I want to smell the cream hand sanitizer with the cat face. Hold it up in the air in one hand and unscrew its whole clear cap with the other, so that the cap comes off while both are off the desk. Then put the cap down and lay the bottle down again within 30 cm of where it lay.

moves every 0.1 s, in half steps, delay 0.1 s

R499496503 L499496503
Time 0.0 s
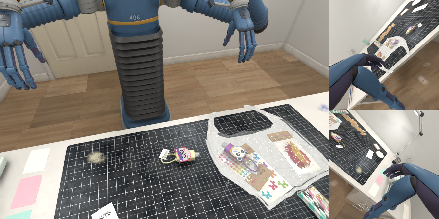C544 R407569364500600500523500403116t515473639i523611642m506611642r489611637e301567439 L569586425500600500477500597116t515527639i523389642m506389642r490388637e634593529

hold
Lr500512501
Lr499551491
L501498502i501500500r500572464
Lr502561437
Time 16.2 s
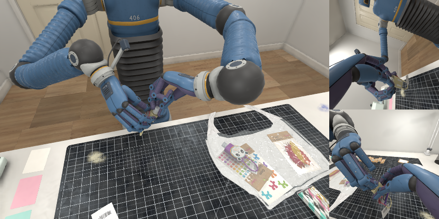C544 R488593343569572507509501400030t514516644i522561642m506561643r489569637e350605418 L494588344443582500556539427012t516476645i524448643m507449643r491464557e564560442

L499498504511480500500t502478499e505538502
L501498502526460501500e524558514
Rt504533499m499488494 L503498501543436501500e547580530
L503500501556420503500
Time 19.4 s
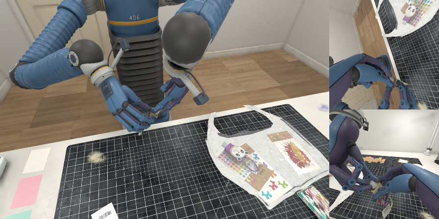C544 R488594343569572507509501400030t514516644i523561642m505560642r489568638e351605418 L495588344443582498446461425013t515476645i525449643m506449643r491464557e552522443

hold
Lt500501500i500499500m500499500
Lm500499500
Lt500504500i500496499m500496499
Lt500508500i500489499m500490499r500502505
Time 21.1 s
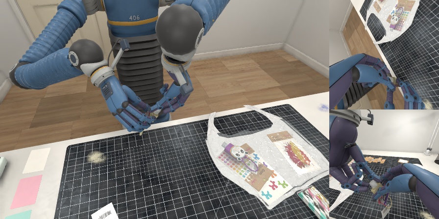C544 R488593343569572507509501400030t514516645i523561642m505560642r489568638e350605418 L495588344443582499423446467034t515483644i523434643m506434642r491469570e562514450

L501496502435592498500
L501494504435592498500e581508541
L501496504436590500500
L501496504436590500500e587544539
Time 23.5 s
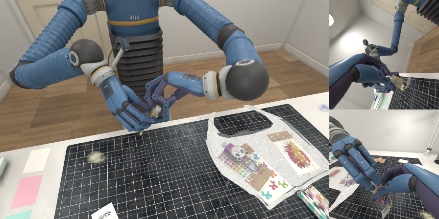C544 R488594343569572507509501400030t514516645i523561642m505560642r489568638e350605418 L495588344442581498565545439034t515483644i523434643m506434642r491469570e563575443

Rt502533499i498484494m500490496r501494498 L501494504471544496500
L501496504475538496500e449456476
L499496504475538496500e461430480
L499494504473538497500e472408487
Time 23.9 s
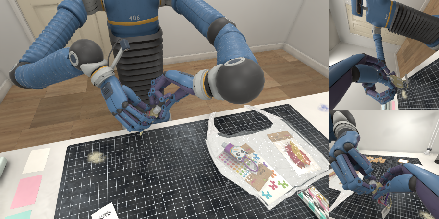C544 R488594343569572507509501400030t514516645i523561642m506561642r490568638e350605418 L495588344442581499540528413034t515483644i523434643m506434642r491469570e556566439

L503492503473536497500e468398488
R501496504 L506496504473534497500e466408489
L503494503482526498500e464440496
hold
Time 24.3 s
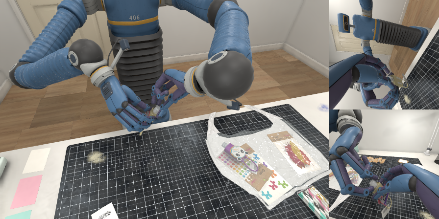C544 R488593343569572507509501400030t514516645i523561642m506561642r490568638e350605418 L495587344443582499516510402034t515483644i523434643m506434642r491469570e553546438

L501502504
hold
hold
L499496504498500501500
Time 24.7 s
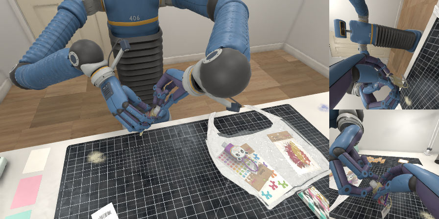C544 R488594343569572507509501400030t514516645i523561642m506561642r490568638e351605418 L495588344443582500513509401034t515483644i523434643m506434642r491469570e553546438

Lt500498500i500502500m500502500
L499502504500500500500t500496500i500503499m500502499
L500506506t499500500i500501500m500501500
Lt500497500i500503500m500503500
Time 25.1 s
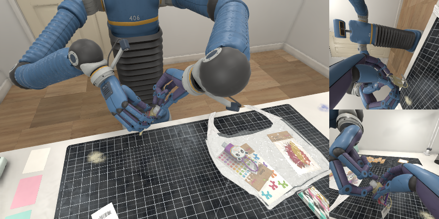C544 R488593343569572507509501400030t514516645i523561642m506561642r490568638e350605418 L495588344443582499513508401029t515480644i523436642m506436642r491469570e553546438

Lt500495500i500504500m500504500
Lt500495500i500505500m500505500
Lt499500500i500505500m500505500
Lt500501500i500505500m500504500
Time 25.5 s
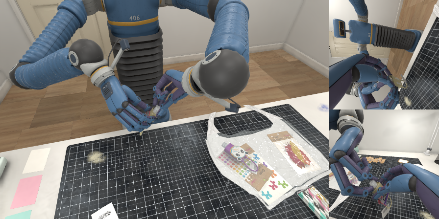C544 R488593343569572507509501400030t514516644i523561642m506561642r490568638e350605418 L495589344443582499513508401023t515478644i523440642m506439642r491469570e553546438

Li500505500m500505500
Li500505500m500505500
Li500505500m500505500
Li500505500m500499500
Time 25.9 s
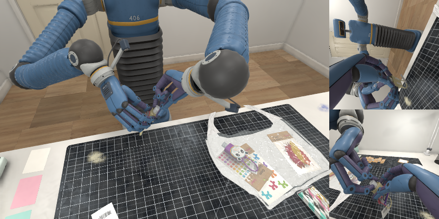C544 R488593343569572507509501400030t514516645i523561642m506561642r490568638e350605418 L495589344443582499513508401018t515479644i524447642m506445642r491469570e553546438

Li500505500m500499500
Lt500497500i500501499m500503499
Lt500493500i499502498m500505498r500499498
Lr500500496
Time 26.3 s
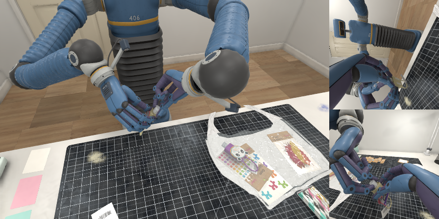C544 R488593343569572507509501400030t514516645i523561642m506561642r490568638e350605418 L495589344443582499513508401016t515478644i524449642m506446642r491469570e553546438

Lt500493500i499503498m500504498r500500496
Li499503499m500505498r500499496
Lr500499496
hold
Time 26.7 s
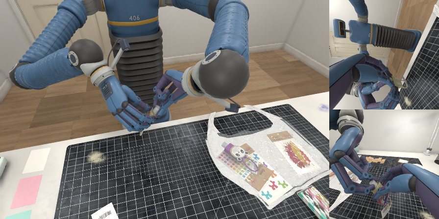C544 R488593343569572507509501400030t514516645i523561642m506561642r490568638e350605418 L495589344443582499513508401014t515477644i523449642m506446642r491468565e553546438

Lr500499497
Lr500499497
hold
Lr500499498
L501496502
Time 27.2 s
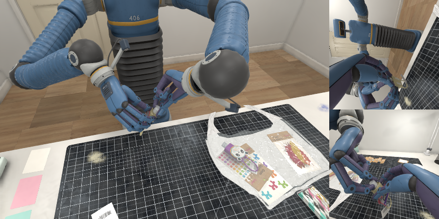C544 R488593343569572507509501400030t514516645i523561642m506561642r490568638e350605418 L495589344443582499513508401014t515477644i523449642m507446642r491466560e553546438

hold
Rt503533499r499495498 Lr500499499
hold
hold
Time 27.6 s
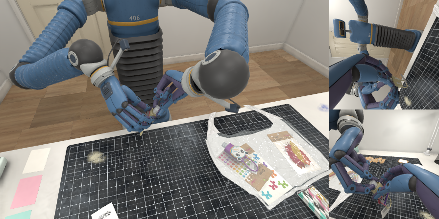C544 R488593343569572507509501400030t514516645i523561642m506561642r489568637e350605418 L495589344443582499513508401014t515477644i523449642m507446642r491465559e553546438

L500494506513482502500e492530495
L500494506528460500500
L502498506543436501500
R503498503 L500498506556418501500e566564523
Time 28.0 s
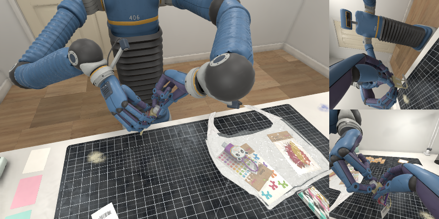C544 R488593343569572507509501400030t515516645i523561642m506561642r489568637e350605418 L495588344443582499539526411014t515477644i523449642m507446642r491465558e559552440

L498498507563410503500t499494500i500502499e583594536
L498494507563410503500t499493500m499506497e584612544
L498494507563410503500t499492500i500503499e576622551
L498492505563408503500t500491500m500507497
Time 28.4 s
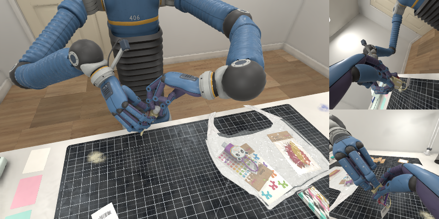C544 R488594343569572507509501400030t514516644i523561642m506561642r489568637e350605418 L495588345444583501580554472013t514477644i524450642m506446642r491465558e578572449

R501494502 L497490503563406503500i499502499r500499499
L497492503561408503500i499501500m500507497
L497494503555416503500
L496496501549426501500e552428536
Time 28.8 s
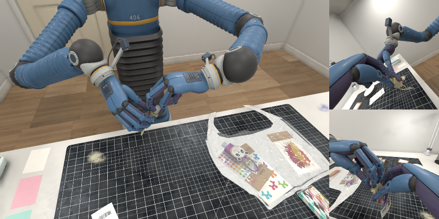C544 R488593343569572507509501400030t514516645i523561642m506561642r489568637e350605418 L494587345443582501572549549013t514476644i523451642m506446642r491464557e596571462

L496496501547432500500
R501496502 L496496501542438499500
L496494501538442499500e499370509
L498496501538444499500
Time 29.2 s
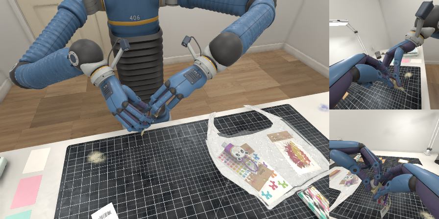C544 R488593343569572507509501400030t514516644i523561642m506561642r489568637e350605418 L494587344442581501544530585013t514476644i523451642m506446642r491464557e601554466

L498496501537446497500e457340499
L498498501537446497500t502491500i500500499
L498496501539444496500
L500498500545438496500e389348487
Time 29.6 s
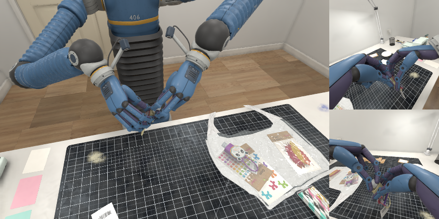C544 R488593343569572507509501400030t514515644i523561642m506560642r489568637e350605419 L493587344441581501501499600013t514475644i523451641m506445643r491464557e590513468

L502496499552428496500
L502494499556420496500e393420475
L502496499560414495500e436492464
L506500498564410496500e462546448
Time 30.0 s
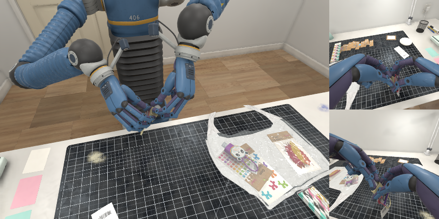C544 R488593343569572507509501400030t514516644i523561642m506560642r489568637e350605418 L493587343441580501456467583012t515474644i523450641m506444643r491464557e573494466

L508500497565408498500t501494500i500501500e455556440
R505496502 L504498501565410498500m499510495e436552436
L501496504566410499500e440568435
L499496504561418499500e453592434
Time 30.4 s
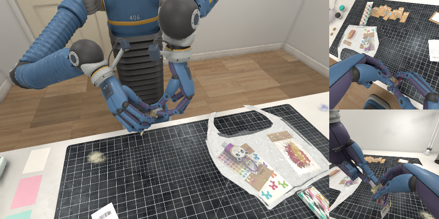C544 R488593343569572507509501400030t515516645i523561642m506560642r489568637e350605418 L495587343441581499419441506012t516474644i523450642m506445643r491464557e562505454

L503498503553430500500e457590441
L506498504542444499500t499494500m500509496
L504494505532456499500t498494500m500510495
L504492505526464501500
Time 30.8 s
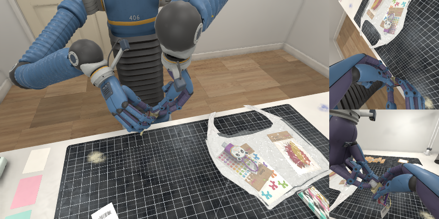C544 R488593343569572507509501400030t515516645i523561642m506561642r489568637e350605418 L495588343442582499428448454012t516474644i523450642m505445642r491464557e556516446

L504492505526468501500
L506492504523472500500m500509496
L506492504519474499500
L506492504515480501500m500510495
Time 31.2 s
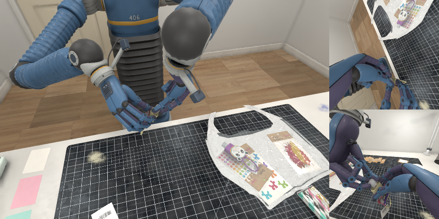C544 R488593343569572507509501400030t515516645i523561642m506560642r489568637e350605418 L496587343442582499441458431012t515474644i523450642m505445643r491464557e552521443

R501496502 L506490504511484500500
Rt501533499r501496499 L503492503506490500500
hold
hold
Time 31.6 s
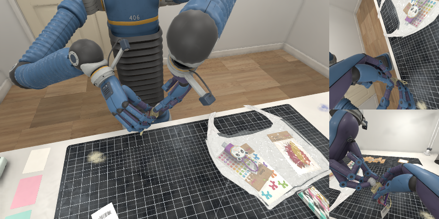C544 R488593343569572507509501400030t514516645i523561642m506561642r489568637e350605418 L496586343442582499447462425012t515475644i523451641m505445642r491464557e551522443

hold
L506492504
L512486504500502500500
L521480505495508498500e494494500
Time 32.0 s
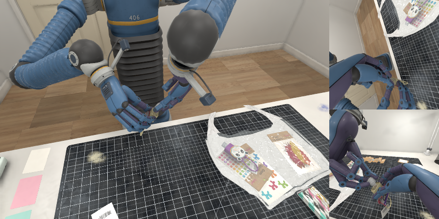C544 R488594343569572507509501400030t514516645i523561642m506561642r490568637e350605418 L497585343442582500446462425012t515475644i523451641m505445642r491464557e551522443

L528478507489514493500e499482504
L533484509486522490500e505480509
L531494510483528487500
L526506512482532485500
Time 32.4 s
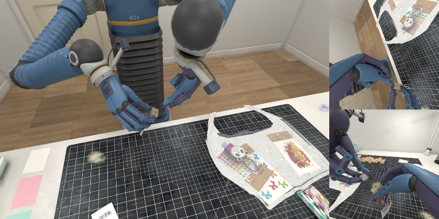C544 R488593343569572507509501400030t514516645i523561642m506561642r490568637e350605418 L504583344448585500433459438012t515475644i523451641m505445642r491464557e555515446

R500496500501500502500 L523510511483532487500t498494500
R499496498499500504500 L521510510483532487500
R497496499500500506500 L519512510483532487500
R495498498498500507500 L519516510483532487500
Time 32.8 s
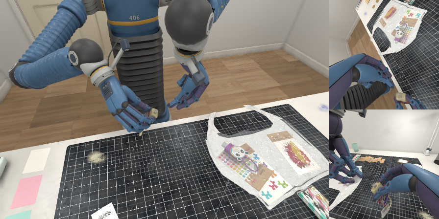C544 R487594343567574507509502400030t514516645i523561642m506561642r490568637e351604418 L508586346456590500417459461012t514475644i523451641m505445642r491464557e560511450

R493498494499500509500 L519518510484534487500e510490509
R493498492500500511500 L517518511486534486500e507490508
R490498491498500513500 L514520510486534486500e509494507
R490500489499500515500 L514520510487534488500e510498505
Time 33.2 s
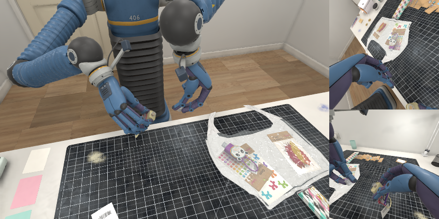C544 R486594341562578507509502400030t514516645i523561642m506561642r490568637e351602417 L512591347464593500408464485012t514475644i523451641m505445642r491464557e562508453

R489500487500500517500 L514522510487534488500e511498507
R488502485499500520500 L514522510489534487500t500492501i499503499m500507497
R486504486499500520500 L515522512491534486500
R484502485497500522500 L514522510491536486500t499492500i500501500m500509496
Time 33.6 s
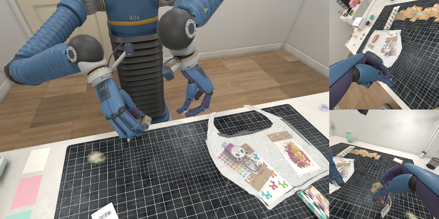C544 R482596337552585507509503400030t514516645i523561642m506561642r490568637e352597415 L515597349473596501404473512011t514475645i523452641m505445642r491464557e566505456

R482504481498500524500t503532499m500489495 L512522510491536488500e532532501
R482506481499500526500 L512526510491536488500e534536500
R484508480499500526500 L516528509491536488500
R484508480499500526500 L512528509493536488500
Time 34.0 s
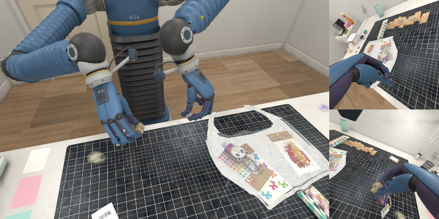C544 R477599332534594506508504400030t515516644i523561642m506560642r490568637e355589412 L519603350484599500410485541011t514475645i523452641m506445643r491464557e573508458

R482510481499500526500 L512530509495536487500
R483510483497500527500 L509536507495536487500
R485514482497500527500 L507540508496536489500e526546495
R485514482498498524500 L505552507498534488500e524556491
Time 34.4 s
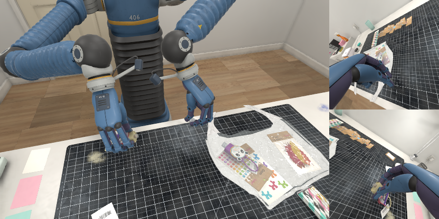C544 R472602328515599505508504400030t515516644i523561642m506560642r490568637e359584409 L521611351493600500424495564011t514475645i523452641m506445643r491464557e578512459

R485516482498500524500 L505564502498532490500e512550487
R487516483498500524500 L499562503499524492500
R489514487497500522500 L499552503498516494500t500493500
R490516491499500520500 L499538503
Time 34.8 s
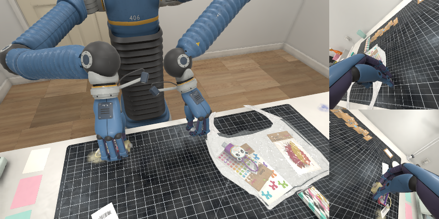C544 R468607324498600505507505400030t515516644i523561642m506560642r490568637e363580408 L522625351500600500437500577011t514475645i523452641m506445643r491464557e580519457

R490518491498500518500 L501528502500504500500e504542488
R493516492499500515500 L501516502e510542492
R493518494498500513500 L501512504t500494500m500506497e507540491
R496510495498500511500 L501502502t500498500m500502499e502524493
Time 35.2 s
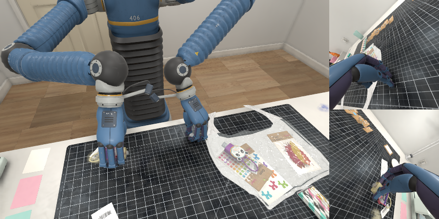C544 R466611322487599504507505400030t515516644i523561642m506560642r490568637e366579407 L522629351500600501438500578011t515475645i523452641m506446643r491464557e582525457

R497516499500500511500 Lt500501500i500499500m500499500e497518492
R497514497499500509500
R497510497 Lt500501500i500499500m500499500
R497504499499500503500 Lt500501500i500498500
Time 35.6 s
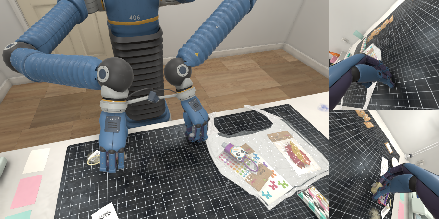C544 R465615321481598503507505400030t515516644i523561642m506560642r490568637e368579407 L522630352500600500438500578015t515477645i523451642m506444643r491464557e582526457

R499502503 Lt500503500i500496500m500497500
R501498502501500502500 Lt500508500i500491500m500492499r500502504
Lt500511499i500487500m500490499r500504507
Lt500511500i500489501m500494500r500504508
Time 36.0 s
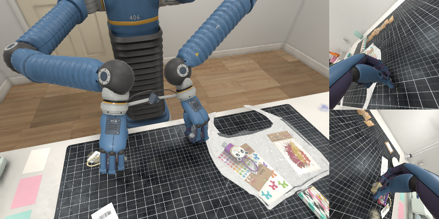C544 R465615321480598504506505400030t515516644i523561642m506560642r490568637e368579406 L522630352500600501438500578029t515483645i523442641m506436642r491466561e582526457

Lt500508499m501499500r500502508
Lt500505499
Lr500500504
Lt501501500
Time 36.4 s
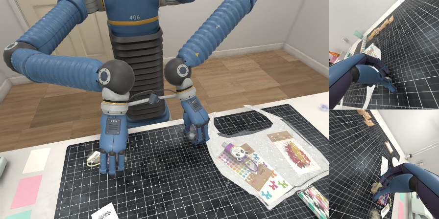C544 R465615321480598504506505400030t515516644i523561642m506560642r490568637e368579406 L522630352500600501438500578039t514490644i523435642m507435642r491468570e582526457

R498494501 Lt501500500
hold
Lt500499500
Lt500498500
Lt500498500
Lt500498500
R503498503 L501492502t500498500
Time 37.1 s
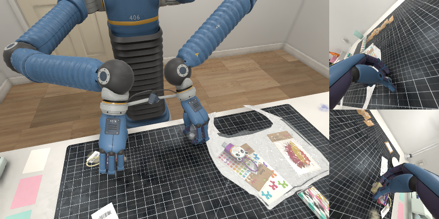C544 R464615320480598504506505400030t515516644i523561642m506560642r490568637e368579406 L522630352500600501438500578038t515488644i523435642m507435642r491468570e582526457

R506498504 L501484502t500498500
R513502506 L501472504
R520504508 L502462506500502500500t500502500i500496500m500497500
R527510509 L506448511500504500500t500507500i500493500m500493500
